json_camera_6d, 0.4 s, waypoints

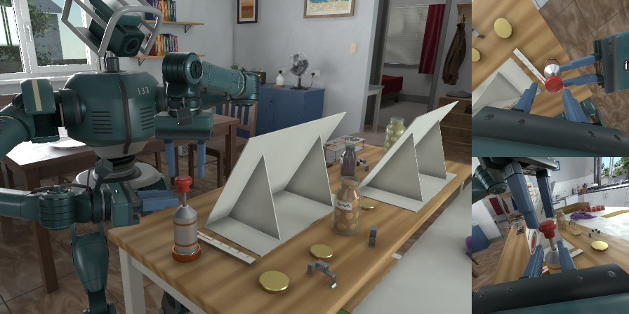R -139 87 746, 89 -4 45, 45 28 -85, 28. L -104 28 749, 0 95 31, -100 -3 7, 50. Base. Camera 457, 1 -95 -31
{"right": {"position": [-0.139, 0.087, 0.746], "rotation": [0.091, -0.960, -0.266, 0.446, 0.279, -0.851], "gripper": 0.028}, "left": {"position": [-0.104, 0.028, 0.749], "rotation": [-0.073, 0.313, -0.947, -0.997, -0.027, 0.067], "gripper": 0.050}, "base": [0.000, 0.000, 0.000]}

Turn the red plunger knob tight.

{"right": {"position": [-0.211, 0.066, 0.747], "rotation": [0.090, -0.960, -0.266, 0.444, 0.277, -0.852], "gripper": 0.077}, "left": {"position": [-0.080, -0.029, 0.793], "rotation": [-0.072, 0.311, -0.948, -0.997, -0.027, 0.067], "gripper": 0.080}, "base": [0.000, 0.000, 0.000]}
